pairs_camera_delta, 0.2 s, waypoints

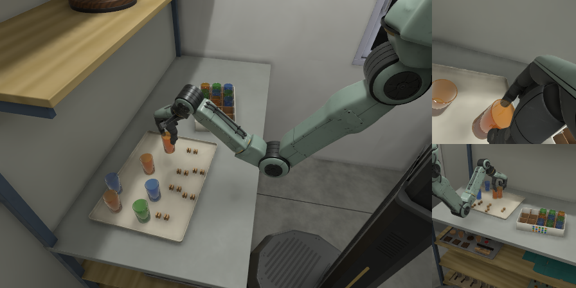R -185 -29 1004, -3 71 71, -68 -53 50, 24, tips 20 24 148, 20 84 150, 8 52 80, -13 50 71. Base. Camera 817, 1 -72 -69

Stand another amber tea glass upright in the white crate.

position x=+20 y=-45 z=+18 rotation rx=-0.5 ry=+0.7 rz=+0.5 grip=-15 thumb thumb_x=+1 thumb_y=+13 thumb_z=-3 index index_x=+1 index_y=-13 index_z=-3 middle middle_x=+0 middle_y=+0 middle_z=-2 ring ring_x=+0 ring_y=+1 ring_z=-3 | base forward=+0 left=+0 turn_left=+0.0
